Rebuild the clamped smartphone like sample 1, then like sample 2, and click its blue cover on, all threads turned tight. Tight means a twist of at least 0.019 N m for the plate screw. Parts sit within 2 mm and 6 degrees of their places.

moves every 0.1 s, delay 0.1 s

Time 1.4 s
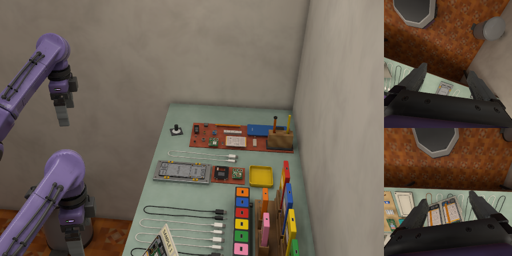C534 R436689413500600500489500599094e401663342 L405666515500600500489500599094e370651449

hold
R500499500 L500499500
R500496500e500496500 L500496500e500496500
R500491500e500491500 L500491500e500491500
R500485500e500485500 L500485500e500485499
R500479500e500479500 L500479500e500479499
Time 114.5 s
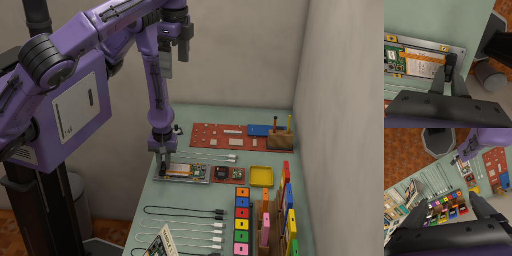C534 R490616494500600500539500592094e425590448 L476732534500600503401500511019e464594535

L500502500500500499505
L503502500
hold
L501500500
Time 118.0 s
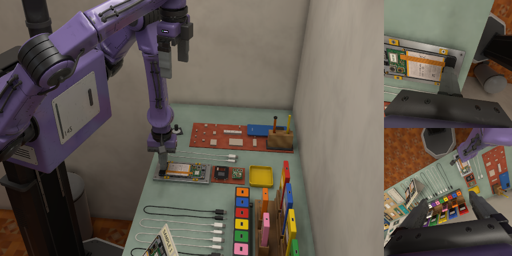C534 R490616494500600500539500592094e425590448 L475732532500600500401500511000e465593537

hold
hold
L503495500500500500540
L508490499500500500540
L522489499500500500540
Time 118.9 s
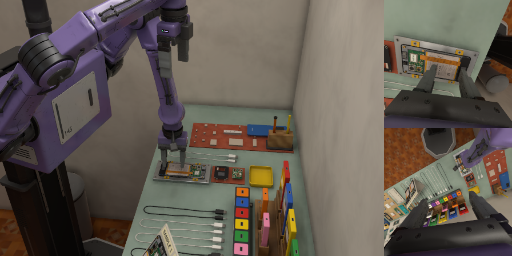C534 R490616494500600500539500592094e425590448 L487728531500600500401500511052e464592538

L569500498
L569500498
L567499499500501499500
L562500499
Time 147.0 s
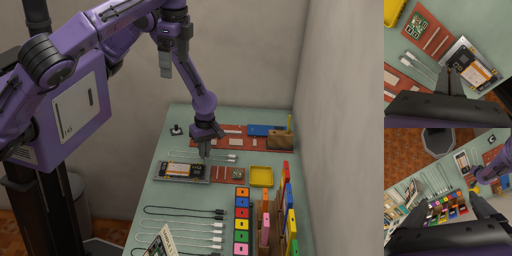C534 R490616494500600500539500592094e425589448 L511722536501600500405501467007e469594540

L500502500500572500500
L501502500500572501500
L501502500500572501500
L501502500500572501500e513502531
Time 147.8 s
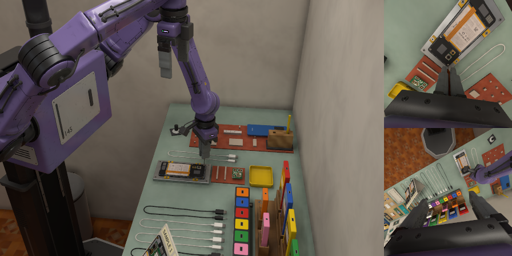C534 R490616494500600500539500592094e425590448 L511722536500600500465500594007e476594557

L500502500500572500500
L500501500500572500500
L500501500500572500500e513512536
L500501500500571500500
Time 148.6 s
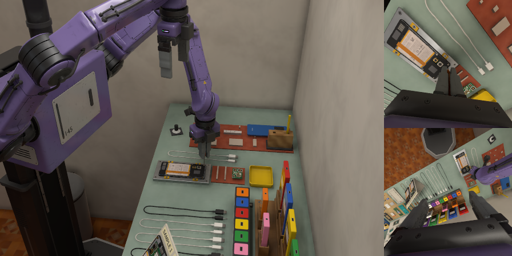C534 R490616494500600500539500592094e425590448 L511722536500600500593500537007e483599577

L500501500500572500500
L500501500500572500500
L501501500499572500500
L501501500499572500500e506525528
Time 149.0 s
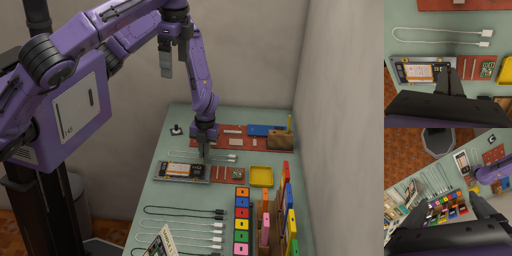C534 R490616494500600500539500592094e425590448 L511722536500600500592500461007e486606587

L501501500499572500500
L500501500500571499500
L500501500500568499500e503522520
L500501501500550499500
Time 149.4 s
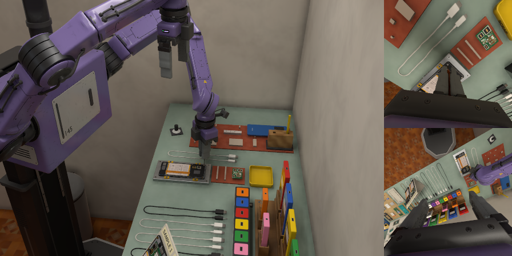C534 R490616494500600500539500592094e425589448 L511722536500600500539500408007e487613595

hold
hold
L500501500500503500500
hold
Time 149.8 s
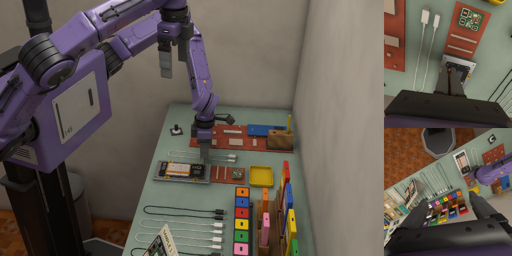C534 R490616494500600500539500592094e425589448 L511722536500600500496500400007e488617599

hold
L500498500
L500496500500496500500
L500496500500477500500
L499497500500455500500
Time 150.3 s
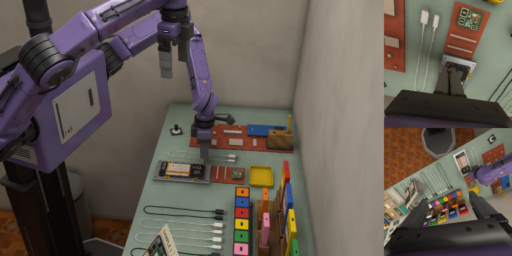C534 R490616494500600500539500592094e425589448 L511721536500600500496500400007e487617599

L499498500500437500500e497481483
L500499500500429501500
L501499500500427501500
L501500500500426501500e495477474
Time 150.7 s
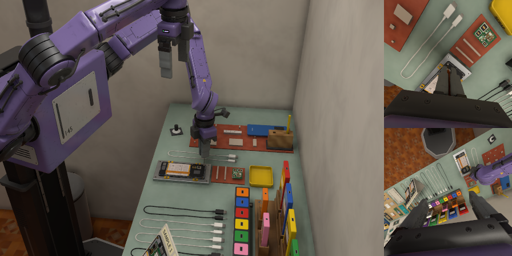C534 R490616494500600500539500592094e425590448 L511721536500600500549500413007e486612595

L501500500500426500500
L500500500500426500500e493477469
L500499500500426500500
L500499500500426500500e491479467
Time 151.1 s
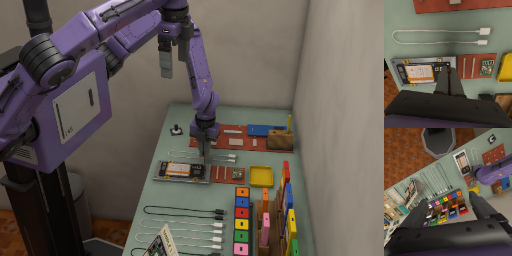C534 R490616494500600500539500592094e425590448 L511721536500600500597500475007e485604586

L500499500500425500500
L500500500500425500500
L500500500500425500500
L500500500500426501500
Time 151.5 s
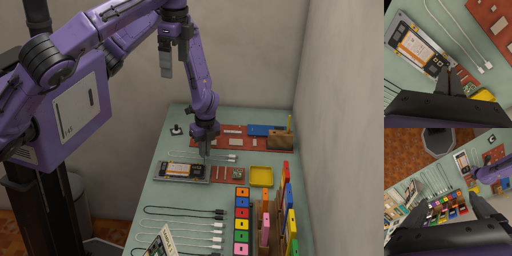C534 R490616494500600500539500592094e425589448 L511721536500600500584500554007e482598575

L500499500500426501500e489491468
L500499500500426500500
L500500500500426500500
L500500501500426500500
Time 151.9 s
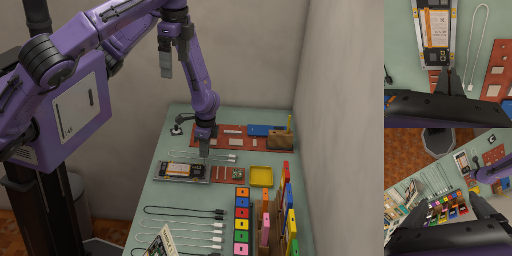C534 R490616494500600500539500592094e425590448 L511721536500600500519500598007e478594564

L500500500500426500500
L500500500500426500500e490498473
L500500500500426500500
L500500500500430500500
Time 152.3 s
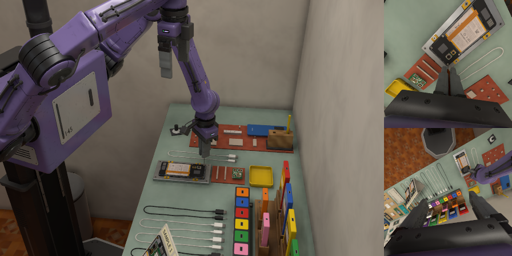C534 R490616494500600500539500592094e425590448 L511721536500600500441500581007e474593554

L500503500500448500500
L500505500500474500500
L500505500500511500500
L500503500500542500500
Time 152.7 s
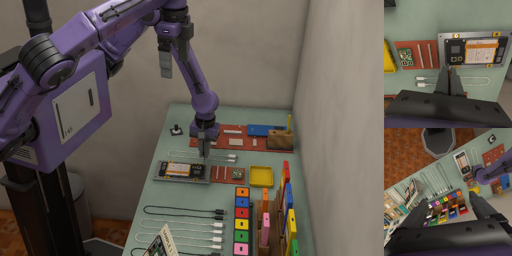C534 R490616494500600500539500592094e425590448 L511721536500600500405500531007e472593547

L500502500500563500500
L500502500500572500500
L500502500500575500500e513503531
L500502500500575500500
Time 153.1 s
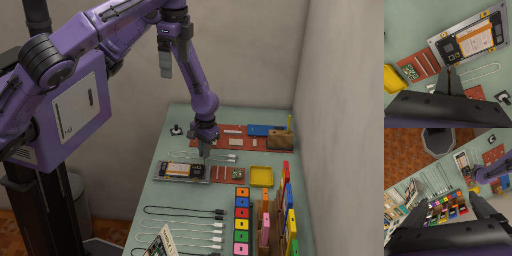C534 R490616494500600500539500592094e425589448 L511722536500600500433500574007e474593552

L500502500500576500500
L500502500500576500500
L500502500500576500500
L500502500500576500500
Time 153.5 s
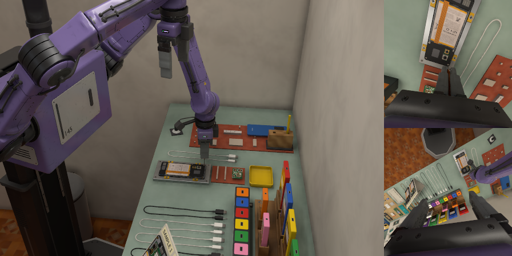C534 R490616494500600500539500592094e425590448 L511722536501600500507500600007e478594562

L500501500500576501500e514514539
L500501500500576500500
L500501500500576500500
L500501500500576500500e512521539
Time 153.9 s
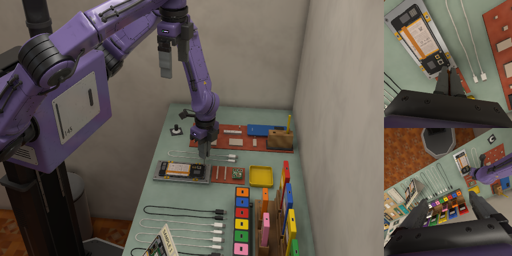C534 R490616494500600500539500592094e425590448 L511722536500600500577500563007e482598573

L500501500500576500500
L500501500500576500500
L501501500500576500500
L500501500500576499500e507526532
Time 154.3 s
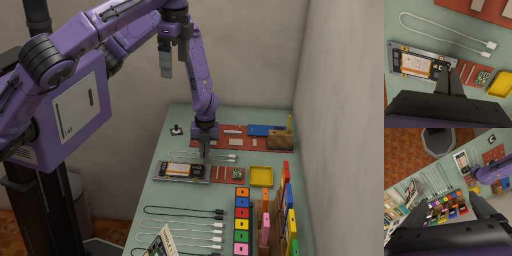C534 R490616494500600500539500592094e425589448 L511722536500600500599500487007e485604585

L500501500500576499500
L500501500499576499500
L500501500499576500500
L500501500500576500500e503524522
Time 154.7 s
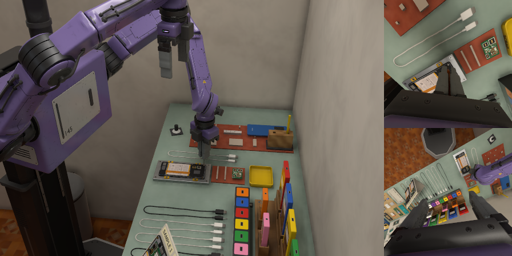C534 R490616494500600500539500592094e425590448 L511722536500600500559500419007e487611594

L501501500500576500500
L501501500500576500500
L501501500500576500500
L501501500500576500500e501521515
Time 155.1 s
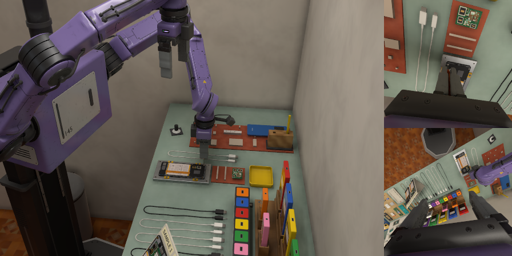C534 R490616494500600500539500592094e425590448 L511722536500600500481500402007e488618600

L501501500500576500500
L501501501499572500500
L501501501499553500500
hold
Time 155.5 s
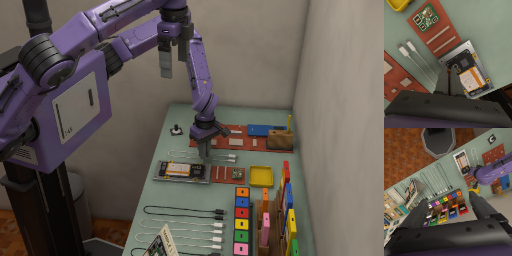C534 R490616494500600500539500592094e425590448 L511722536500600500416500446007e488624604

L500501500500513499500
hold
hold
hold
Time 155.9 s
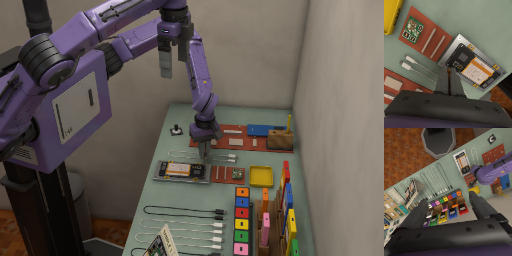C534 R490616494500600500539500592094e425590448 L511722536500600500405500470007e488625605

L500498500
L500496500500497500500
L500496500500478500500
L500496500500456500500e499491496
L500498500500438500500e500488492
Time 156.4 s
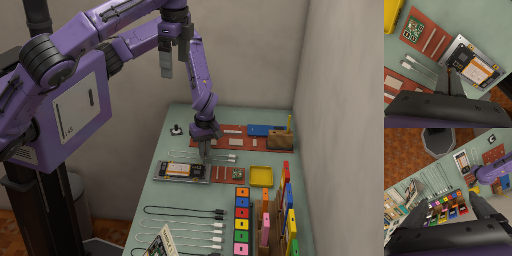C534 R490616494500600500539500592094e425590448 L511721536500600500406500466007e487625605

L500499500500430500500
L501500499500428500500
L500500500500427500500e499482486
L500500500500427500500
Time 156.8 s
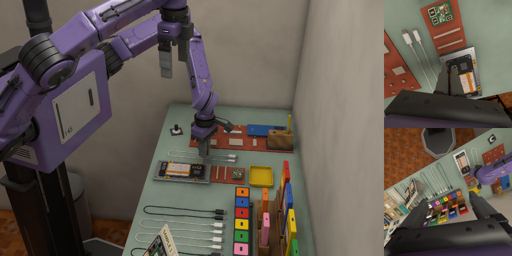C534 R490616494500600500539500592094e425589448 L511721536500600500451500413007e487620602

L500499500500426500500
L500499500500426500500e498479481
L500499500500426500500
L500500500500427500500
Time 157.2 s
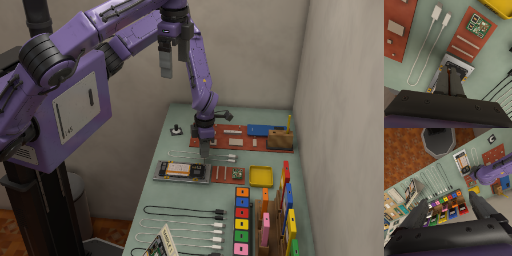C534 R490616494500600500539500592094e425590448 L511721536500600500528500404007e487614597

L500500500500427500500
L500500500500427500500e494478473
L500499499500426500500
L501500500500426501500
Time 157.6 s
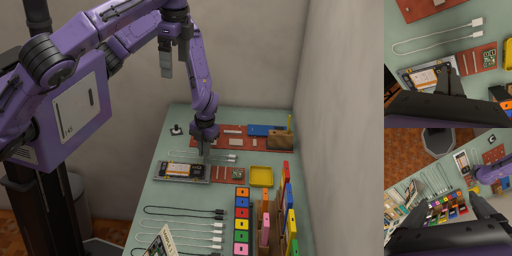C534 R490616494500600500539500592094e425589448 L511721536501600500588500453007e485606589

L501500500500426501500
L501500500500427500500e491481467
L500499500500427500500
L500499500500427500500
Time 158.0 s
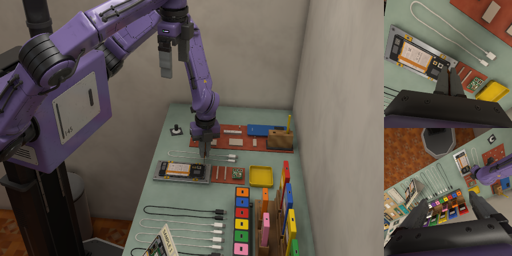C534 R490616494500600500539500592094e425590448 L511721536500600500595500532007e483600579

L500500500500427500500
L500500500500426500500
L501500501500427500500
L500499501500427500500
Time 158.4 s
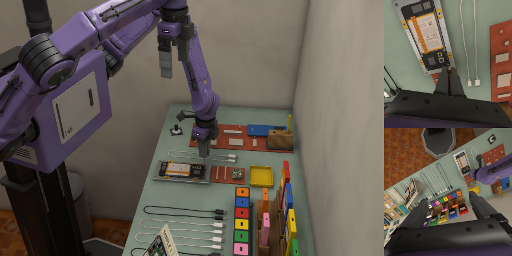C534 R490616494500600500539500592094e425590448 L511721536500600500543500590007e479595568

L500500501500427500500e489494472
L500500500500427500500
L500500500500427500500
L500500499500427500500
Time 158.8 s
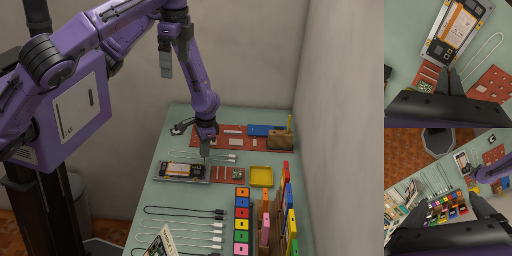C534 R490616494500600500539500592094e425590448 L511721536500600500465500594007e476593558

L500500500500430500500
L500502500500449500500
L500505500500474500500
L500505500500511500500
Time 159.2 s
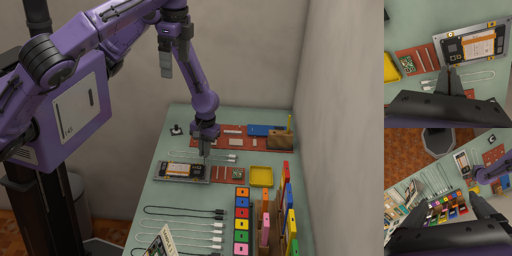C534 R490616494500600500539500592094e425590448 L511721536500600500410500544007e472593549

L500504500500542500500
L500501500500563500500
L500502500500572500500e513502530
L500502500500575500500
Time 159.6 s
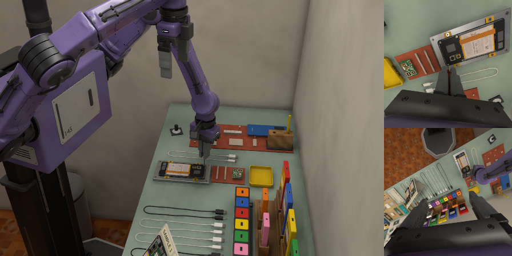C534 R490616494500600500539500592094e425590448 L511722536500600500424500565007e474593551

L499502500500576500500
L499502500500576500500
L499502500500576500500
L500501500500576500500
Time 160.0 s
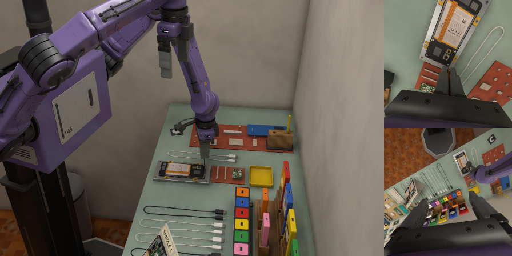C534 R490616494500600500539500592094e425590448 L511722536501600500495500600007e477594561

L500501500500576501500
L500501500500576501500e514515540
L500502500500576500500
L500501500500576500500
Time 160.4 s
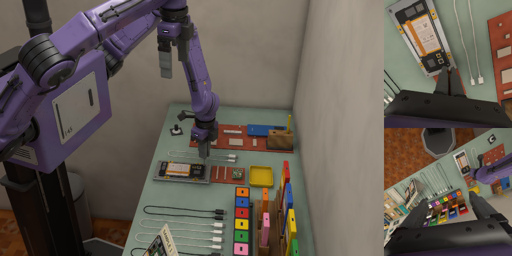C534 R490616494500600500539500592094e425590448 L511722536500600500561500579007e481597571

L500501500500576499500e511522538
L500501500500576500500
L501501500500576500500
L501501500500576500500
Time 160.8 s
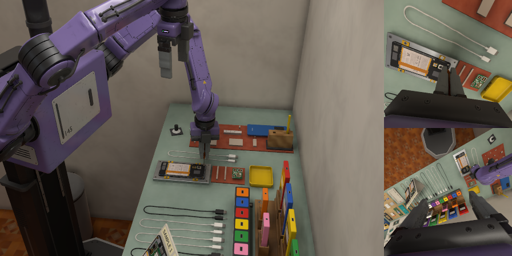C534 R490616494500600500539500592094e425590448 L511722536500600500600500500007e485603583

L501501500500576500500e507527531
L500501500499576499500
L500501500499575500500
L500501501499575500500
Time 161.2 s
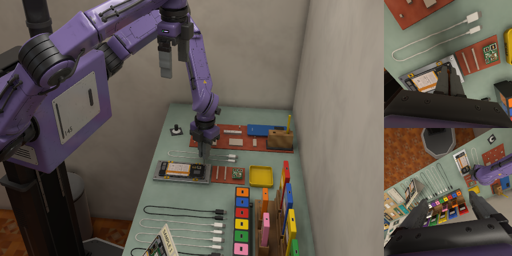C534 R490616494500600500539500592094e425590448 L511722536500600500568500427007e487610593

L500501500500576500500
L500501500500576499500e502523519
L500501500500576499500
L501501500500576500500
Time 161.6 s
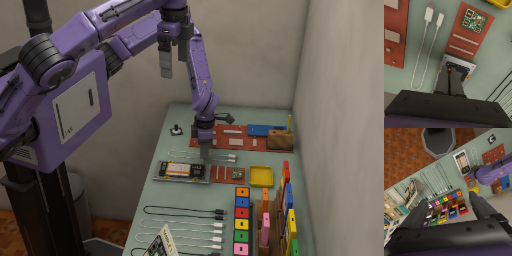C534 R490616494500600500539500592094e425590448 L511722536500600500494500400007e488617599

L501501501500576500500
L501501501500576500500e500519514
L501501500500572500500
L501501500500553500500
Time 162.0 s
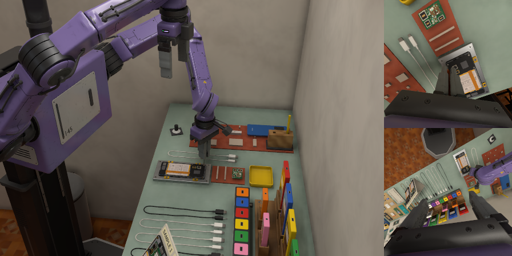C534 R490616494500600500539500592094e425590448 L511722536500600500423500436007e488623603

L501501500500531500500
hold
hold
hold
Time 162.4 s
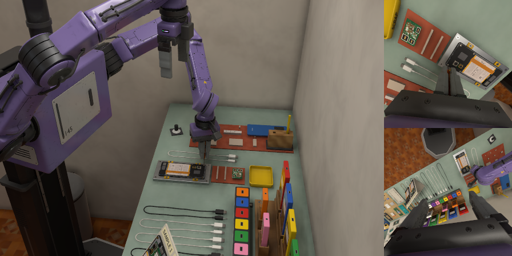C534 R490616494500600500539500592094e425590448 L511722536500600500403500476007e488626605

L500501500
L500500500
L500497500
L500496500500488500500
L500496500500467500500
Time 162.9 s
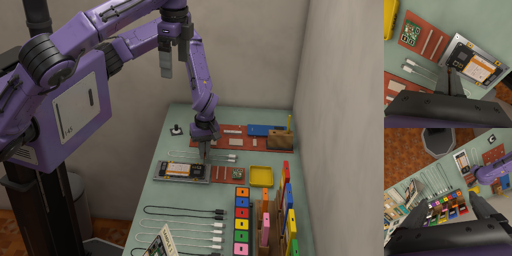C534 R490616494500600500539500592094e425590448 L511722536500600500403500477007e488626605

L500497500500445500500e499489495
L500499500500432500500
L500499500500427500500
L501500499500426500500e499482489
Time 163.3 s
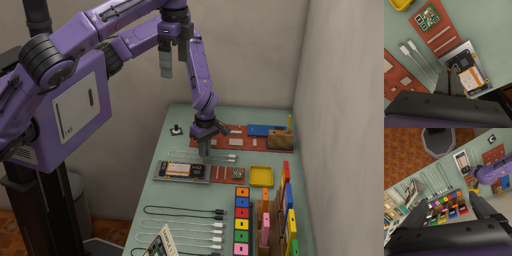C534 R490616494500600500539500592094e425590448 L511721536500600500429500429007e488623604

L500500500500426500500
L500500500500426500500
L500500500500426500500e498480483
L500500500500425500500
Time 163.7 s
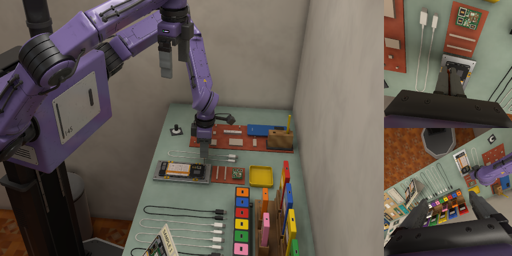C534 R490616494500600500539500592094e425590448 L511721536500600500502500400007e487617600

L500499500500425500500e497479479
L500499500500425500500
L500499500500426501500
L500500500500426501500e494477472
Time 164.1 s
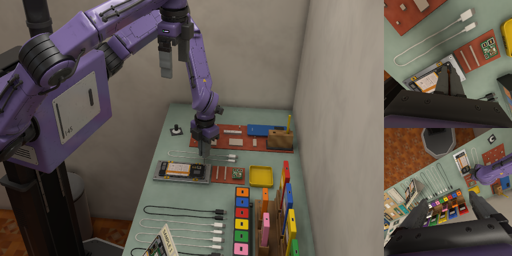C534 R490616494500600500539500592094e425590448 L511721536501600500574499433007e486610594

L501500500500426501500
L500500499501425500500e493479468
L501499499501425500500
L500499500500425500500
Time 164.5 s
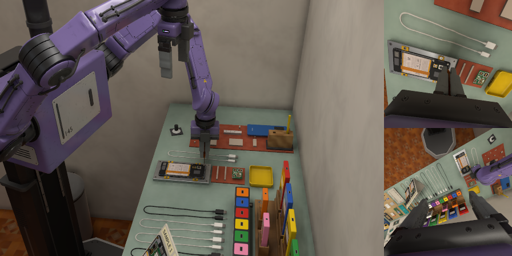C534 R490616494500600500539500592094e425590448 L511721536500600500600500508007e484603584

L500500501500426500500
L500500501500426500500
L500500500500426500500
L500500500500426500500
